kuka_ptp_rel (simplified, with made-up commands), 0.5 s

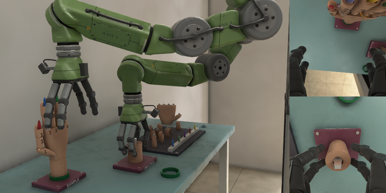R joints -49 10 21 68 138 122 102, 378 148 856, 0 0 -100, 8 100 0, 52, tips 18 -34 146, 18 34 146, -18 34 146, -18 -34 146. L joints 27 -24 90 43 126 140 -171, 436 382 1011, 0 0 -100, 0 -100 0, 126, tips 18 74 147, 18 -74 147, -18 -74 147, -18 74 147. Torso joints 803. Base. Camera -38 1029 1185, 39 -91 -16, -92 -39 -3

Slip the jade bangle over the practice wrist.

R: PTP_REL {A1 -1.85, A2 -4.16, A3 6.37, A4 4.17, A5 -6.58, A6 10.44, A7 -4.71}
R: GRIP(56.6)
R: SET_thumb({thumb_x 0.0, thumb_y -3.5, thumb_z -0.1})
R: SET_index({index_x 0.0, index_y 3.7, index_z 0.0})
R: SET_middle({middle_x 0.0, middle_y 2.3, middle_z 0.0})
R: SET_ring({ring_x 0.0, ring_y -2.4, ring_z 0.0})
L: PTP_REL {A1 0.01, A2 -0.10, A3 0.07, A4 0.05, A5 -0.01, A6 0.02, A7 -0.02}
